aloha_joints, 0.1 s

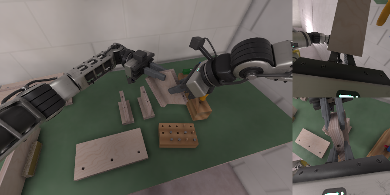R joints 98 58 -104 130 -108 45 24, 408 -90 237, 37 52 -77, 82 -57 1, 17. L joints 60 13 -59 57 -37 89 91, 433 -54 274, -58 -82 0, 82 -58 0, 17. Torso joints 466. Base. Head 0 50. Camera 117 1 535, 64 1 -77, 1 -100 0
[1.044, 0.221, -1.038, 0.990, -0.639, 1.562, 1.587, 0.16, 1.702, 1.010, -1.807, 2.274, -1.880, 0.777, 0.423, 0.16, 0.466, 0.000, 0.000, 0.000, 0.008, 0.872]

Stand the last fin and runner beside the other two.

[1.045, 0.221, -1.039, 0.990, -0.639, 1.562, 1.587, 0.39, 1.702, 1.010, -1.807, 2.275, -1.880, 0.777, 0.423, 0.00, 0.466, 0.000, 0.000, 0.000, 0.010, 0.872]
